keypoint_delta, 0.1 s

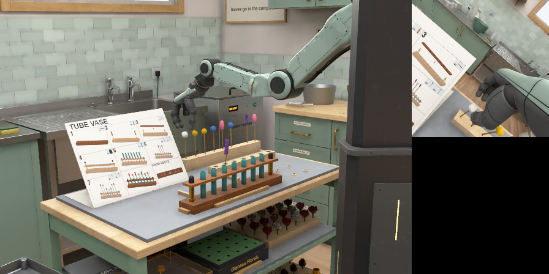R -88 388 1966, 0 100 0, -76 0 65, 38, tips 19 28 149, 30 85 150, 8 85 150, -13 48 80. Base. Camera 592, 0 22 98, 100 1 0

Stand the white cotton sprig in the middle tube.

R500505499496501502503501496t500500500m500500500r500500500 B500500500
